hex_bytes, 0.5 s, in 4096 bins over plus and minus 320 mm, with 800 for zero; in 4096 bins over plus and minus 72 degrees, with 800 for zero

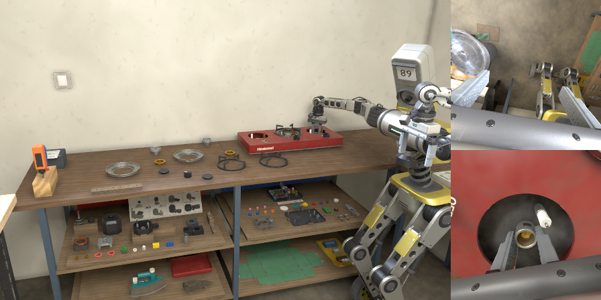R 581 738 2267, 0 100 0, -85 0 52, 30. L 620 445 1135, 0 100 0, -25 0 97, 110. Base. Camera 789, 0 35 94, 100 -1 0

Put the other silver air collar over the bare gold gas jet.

7FF7FF82F800800800D11800800800800800800000800800800
